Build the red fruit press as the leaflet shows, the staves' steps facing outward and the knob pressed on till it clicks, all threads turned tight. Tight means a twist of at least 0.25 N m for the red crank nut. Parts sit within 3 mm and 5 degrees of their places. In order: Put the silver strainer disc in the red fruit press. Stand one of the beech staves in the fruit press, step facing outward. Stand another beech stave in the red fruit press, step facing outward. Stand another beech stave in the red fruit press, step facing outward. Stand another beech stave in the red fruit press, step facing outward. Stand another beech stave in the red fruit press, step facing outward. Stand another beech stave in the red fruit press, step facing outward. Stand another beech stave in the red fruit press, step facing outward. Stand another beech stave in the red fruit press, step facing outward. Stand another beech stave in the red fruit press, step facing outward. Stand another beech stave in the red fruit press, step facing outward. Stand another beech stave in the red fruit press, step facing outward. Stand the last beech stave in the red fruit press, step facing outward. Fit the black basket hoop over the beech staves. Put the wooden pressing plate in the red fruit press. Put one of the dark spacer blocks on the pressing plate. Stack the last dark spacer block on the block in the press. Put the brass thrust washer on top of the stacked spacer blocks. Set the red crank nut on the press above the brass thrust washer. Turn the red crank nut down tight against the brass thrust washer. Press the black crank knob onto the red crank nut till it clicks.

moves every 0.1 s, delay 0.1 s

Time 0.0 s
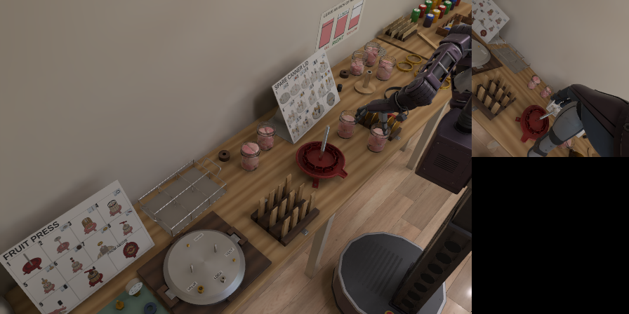C547 R608719485500600500423500564081t513490603i518589604m503590605r489590602l476588586e673662519

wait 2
Ri501500500r500491501l500498501
Rm501500500r500464495l502480506
Ri502500500m502500500r502447472l505455497
Rr502458456l506449473
Rr502482464l503469461
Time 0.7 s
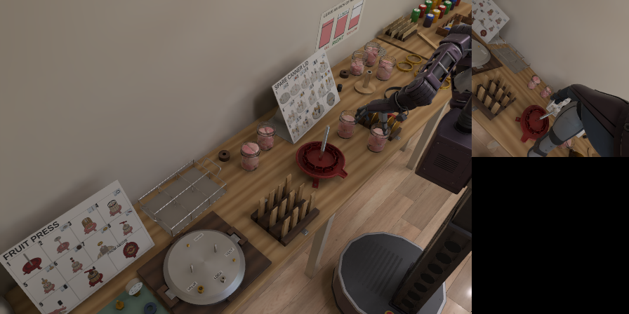C547 R608719485500600500423500564081t513490603i519589604m504590605r489551595l478564591e673662519

Rl502491469
Rl500500489
Rr500500496l500501496
Rr500500498l500500498 B500498500
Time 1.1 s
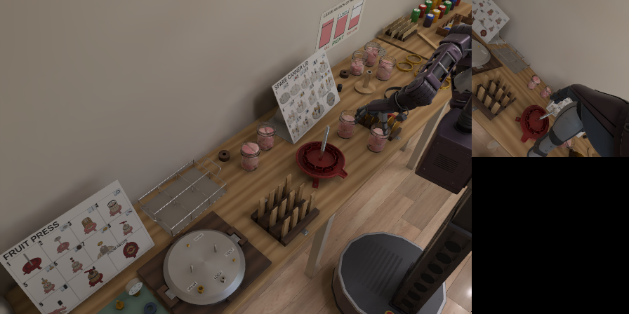C547 R608719485500600500423500564081t513489603i520589604m505590605r491533559l482532552e673662519

Rr500500498 B501494499
Rl501500499 B502488498
B503481497
B504474496
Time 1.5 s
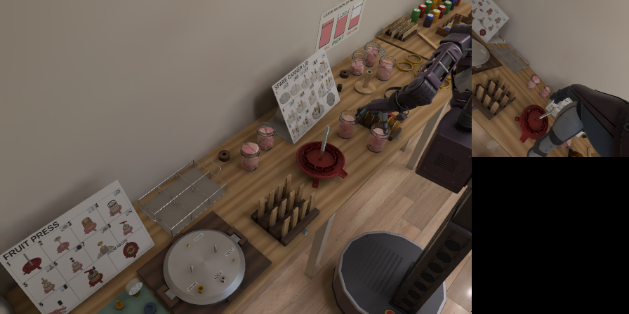C547 R609719486500600500423500564081t513489603i520589604m505590605r492533556l482532550e674662521

B505468495
B506462495
B507457494
B508452493
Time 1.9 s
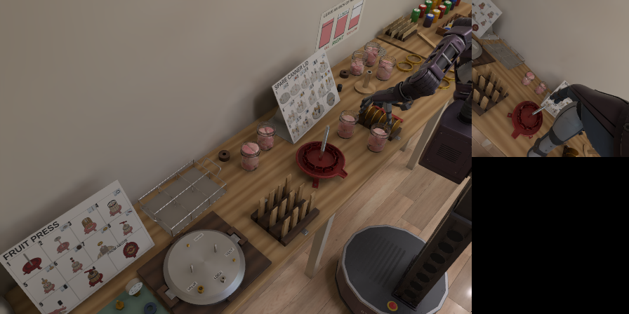C547 R616719499500600500424500565081t513489603i520589604m505590605r492533556l482533550e682662533

B508447492
B509442492
B509439491
B510436490
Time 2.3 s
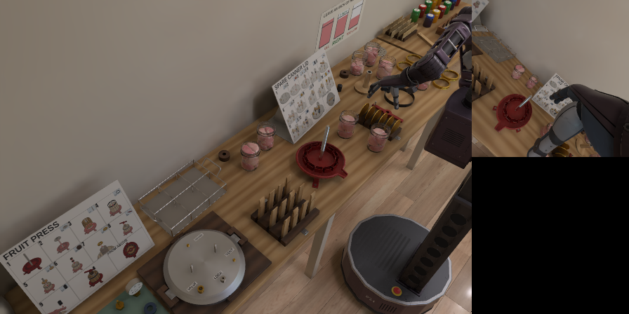C547 R628719520500600500426500567081t513489603i520589604m505590605r492533556l482533550e694662552

B510433490
B511430490
B511428489
B511427489
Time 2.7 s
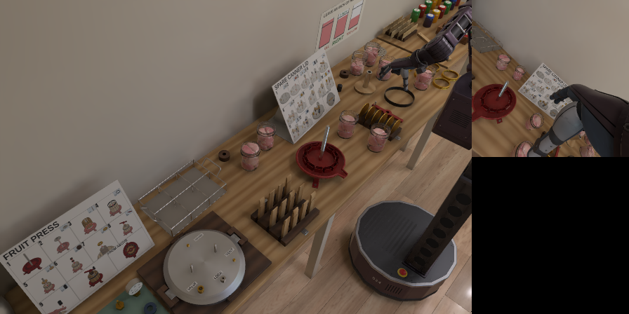C547 R642719542500600500427500569081t513489603i520589604m505590605r492533556l482533550e711662576

R500500500 B511426489
B511426489
B511425489
B511427489
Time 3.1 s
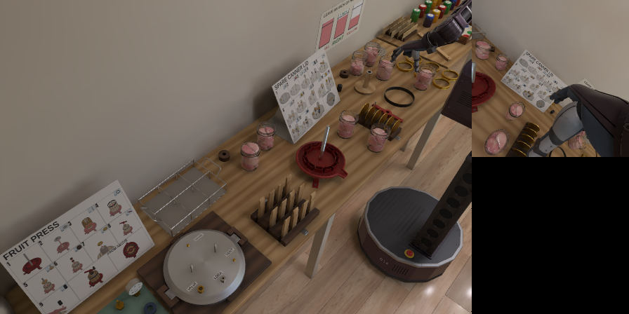C547 R663719574500600500430500571081t513489603i520589604m505590605r492533556l482533550e731662602

B511429490
B511431490
B510433490
B510436490
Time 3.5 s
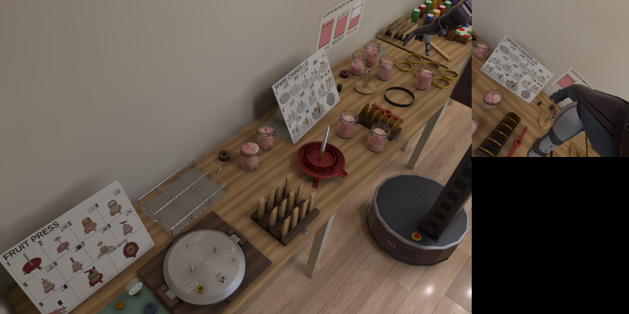C547 R680719598500600500432500573081t513489603i520589604m505590605r492533556l482533550e751662626

B509440491
B509443492
B508448493
B507454493
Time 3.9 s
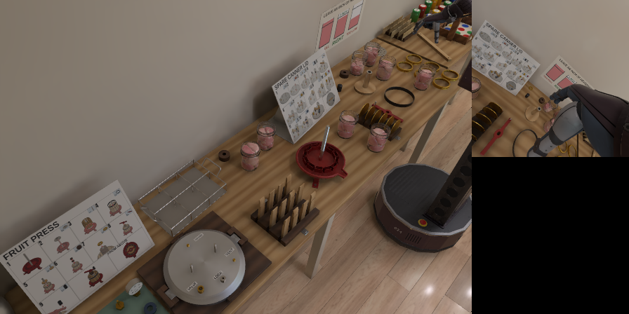C547 R697719621500600500434500575081t513489603i520589604m505590605r492533556l482533550e768662647

B506459494
B505464495
B505470496
B504476496
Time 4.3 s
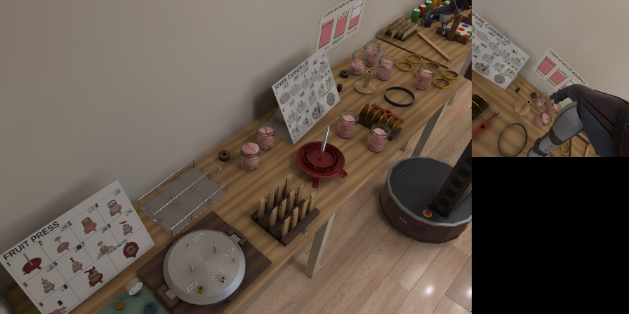C547 R711719638500600500435500576081t513489603i520589604m505590605r492533556l482533550e781662660

B503483497
B502490498
hold
hold
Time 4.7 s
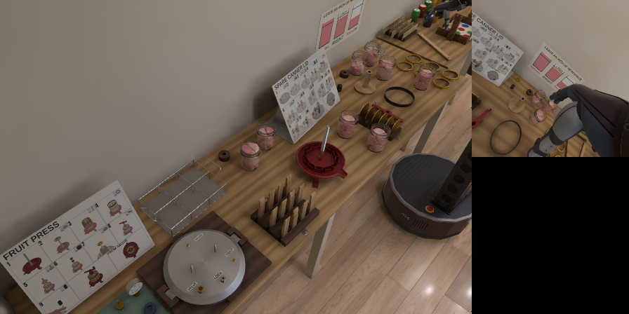C547 R717719646500600500436500577081t513489603i520589604m505590605r492533556l482533550e786662666

hold
hold
hold
hold
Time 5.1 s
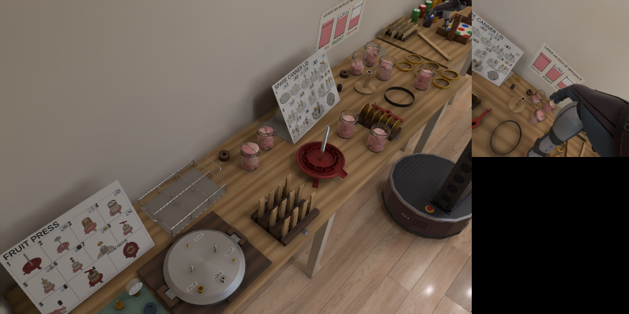C547 R716719645500600500436500577081t513489603i520589604m505590605r492533556l482533550e786662667

R499500499498501500500
R498501498494503501500
R497503497489507503500
R496504496482511505500e501501511
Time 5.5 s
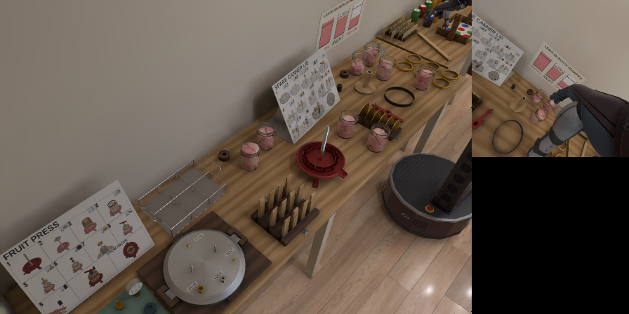C547 R716719645499600496437502578081t513489603i520589604m505590605r492533556l482533550e786663668

R493503494475515506500e502502515
R491501494469520506500e501504519
R489499494463526505500e501506523
R486495495458531505500e502508527
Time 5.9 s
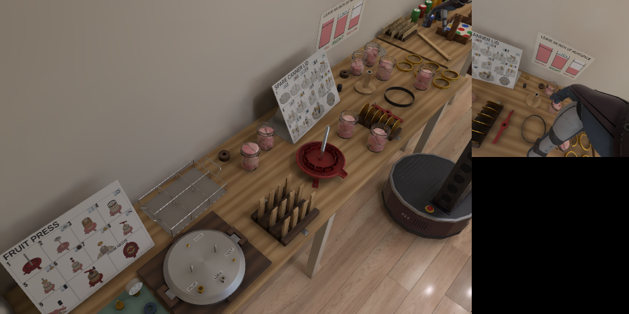C547 R713720642488593466453525585081t513489603i520589604m505590605r492533556l482533550e787664673

R483491498453536503500e502510530
R480487504448541501500
R476483512444546498500
R473481521439550494500
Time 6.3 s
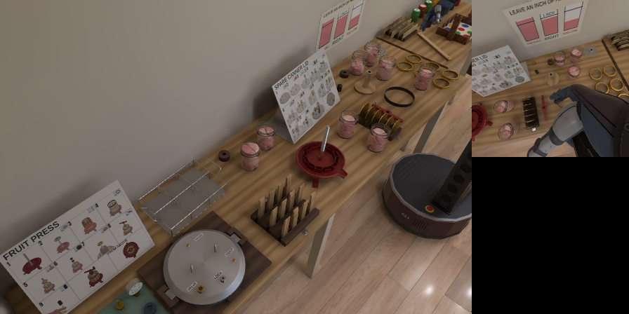C547 R707716640461562432485569571081t513489603i520589604m505590605r492533556l482533550e788667685

R472481533435552490500
R472484546432554486500
R472489560427555482500
R475497571425555480500
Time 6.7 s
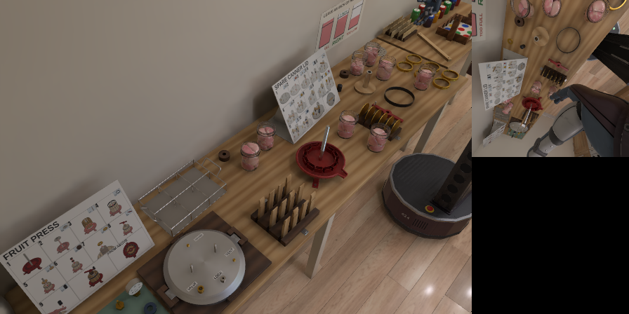C547 R694707651416509447518598488081t513489603i520589604m505590605r492533556l482533550e790675700

R480508580423554480500
R487519585422553480500
R495531588421552481500
R503541589422551484500
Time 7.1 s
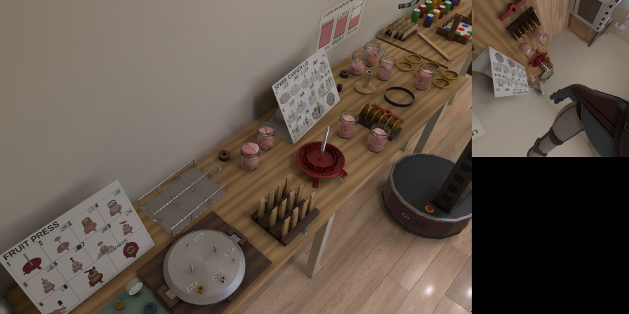C547 R685708683402515515490528405081t513489603i520589604m505590605r492533556l482533550e794686713

R511550586425550487500e516534526
R519557579430549489500e516531521
R526561571435549492500e516528517
R532564563441548494500e515526514
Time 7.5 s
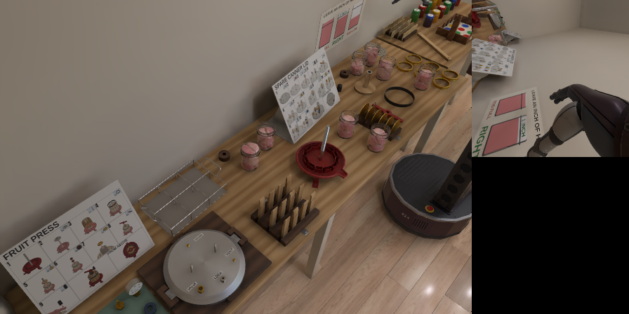C547 R690730724436571529424444468081t513489603i520589604m505590605r492533556l482533550e801700724

R537562554447546496500e516525512
R539559544454543497500e515523510
R539554534461539497500e513520508
R536548527468536497500e511517506
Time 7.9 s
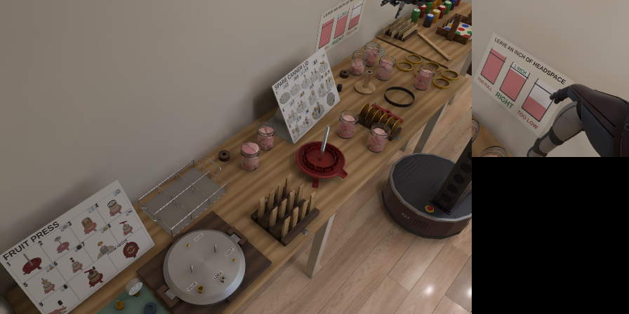C547 R703754745451587505427456552081t513489603i520589604m505590605r492533556l482533550e807710729

R533541519475530497500e509513504
R527531513482524497500e507510503
R520522508487517498500e506507502
R512513504492510499500e503504501
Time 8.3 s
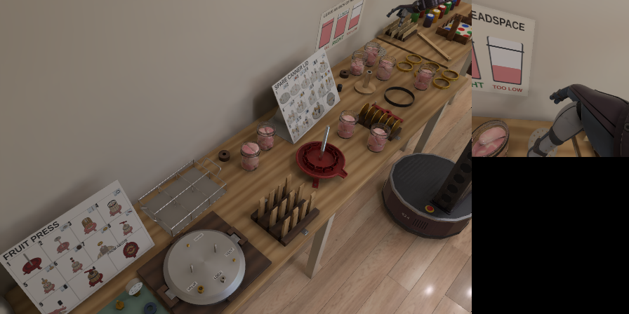C547 R719775756452587489465493594081t513489603i520589604m505590605r492533556l482533550e812716731

R505505501497505499500
R501500499
hold
hold
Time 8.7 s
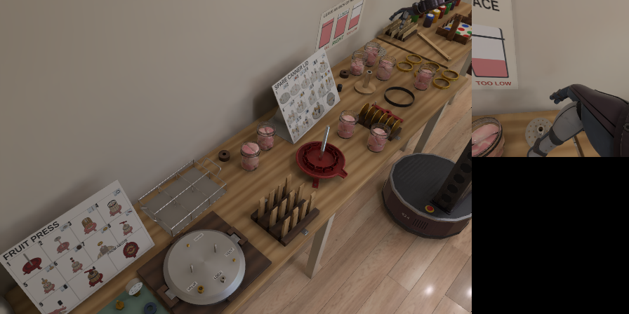C547 R722778757452587487475500597081t513489603i520589604m505590605r492533556l482533550e812717731

hold
hold
hold
R499498497
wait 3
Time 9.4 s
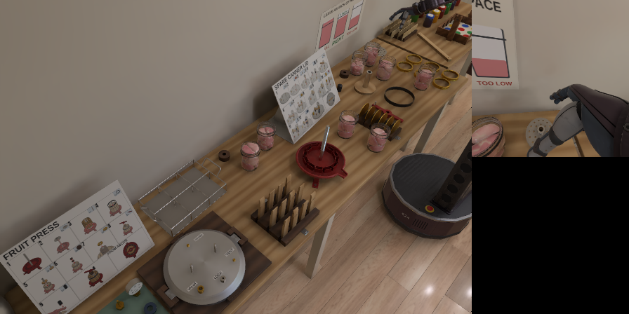C547 R722778757452587487475500597081t513489603i520589604m505590605r492533556l482533550e812717731

R495523507t500509501i500488501m500491500
R490546515t500512501i500485501m500488500
R488560520t500514501i500487500m500488500e475540503
R488560521500500501500t500512500i500491500m500488500e474540500
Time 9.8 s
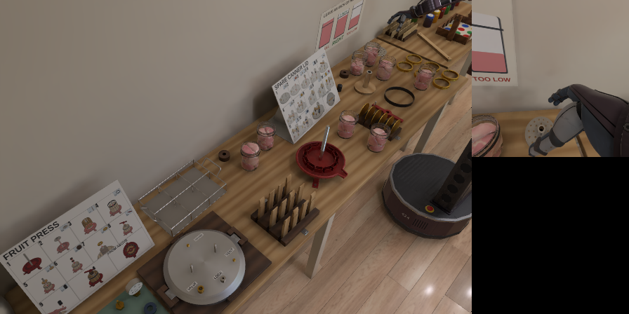C547 R720787760452587487475500597070t513497604i520578606m505582605r492533556l482533550e809723732

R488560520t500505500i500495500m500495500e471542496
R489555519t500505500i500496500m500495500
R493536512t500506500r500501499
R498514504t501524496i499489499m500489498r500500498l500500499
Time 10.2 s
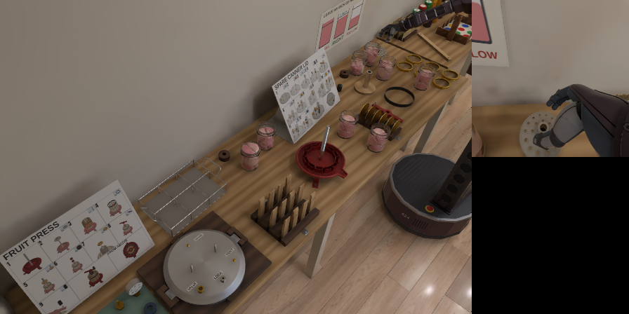C547 R715811768452586486474501597051t513507605i520569605m505572605r492533556l482533550e797739731

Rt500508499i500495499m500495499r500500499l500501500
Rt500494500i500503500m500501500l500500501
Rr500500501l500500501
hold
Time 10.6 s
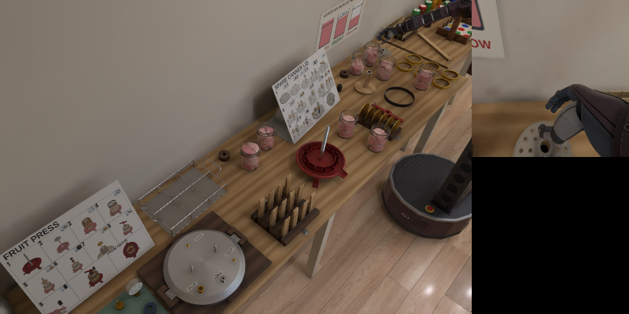C547 R715814770451586487475500597034t513518604i520564605m505566604r492533555l482533550e796742730

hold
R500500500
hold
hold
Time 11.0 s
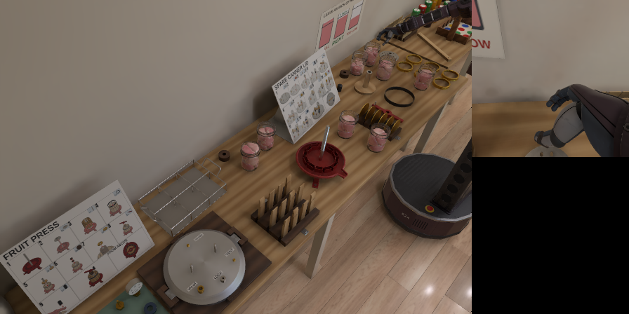C547 R715814770451586487475500597046t513510604i520569605m505569605r492533556l482533550e795742730

hold
R514500483
R528499468
R536497461500500500500e548501507
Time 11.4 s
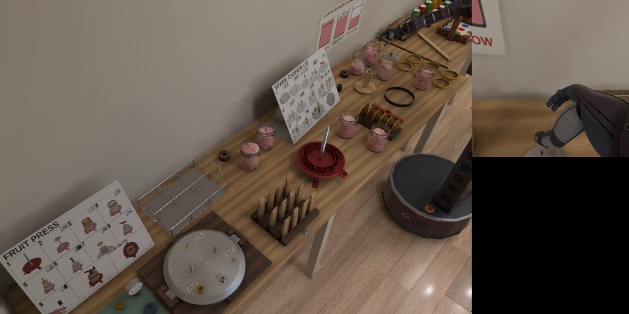C547 R718815766452587487475500597046t513510604i520569605m505569605r492533556l482533550e798743731

R534497463e539499504
R521498474500499500500
hold
R500500497
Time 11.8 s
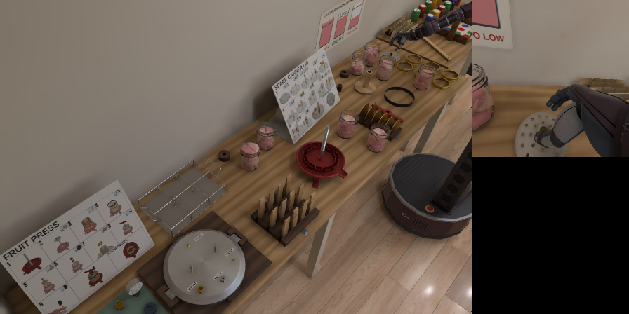C547 R729814754451586487474500597046t513510604i520569605m505569605r492533556l482533550e815743733

hold
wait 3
R500500499
R501500499
hold
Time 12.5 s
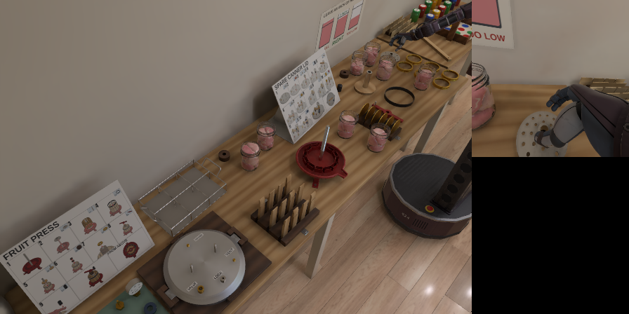C547 R729814754452586487474500597046t513510604i520569605m505569605r492533556l482533550e815743733

hold
hold
R499510499
R499521499
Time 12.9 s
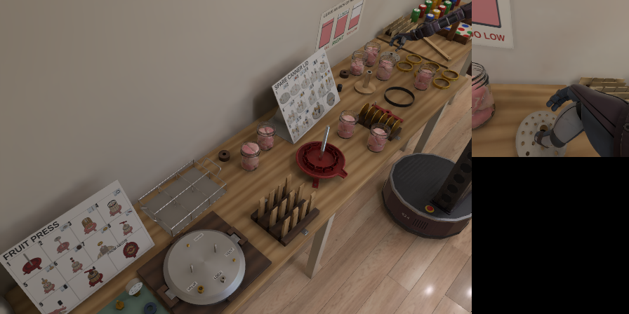C547 R729815754451586487474500597046t513510604i520569605m505569605r492533556l482533550e815743733

R499525499
R499521499
R500515499
R500511499
